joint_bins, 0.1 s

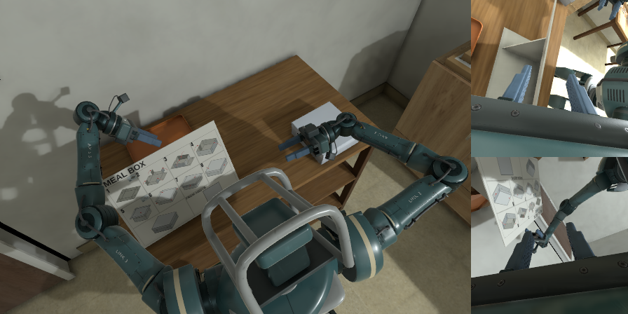R joints 116 79 -117 113 -4 60 111, 377 -179 254, -5 99 -15, -94 1 33, 50. L joints 99 35 -69 49 -50 109 -31, 538 201 303, -22 -72 -66, -83 -22 51, 55. Torso joints 301. Base. Camera -115 83 1075, 54 -11 -83, -31 -95 -8

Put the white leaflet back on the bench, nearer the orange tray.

128 128 128 127 128 128 128 116 127 138 131 151 133 121 140 138 128 128 128 128
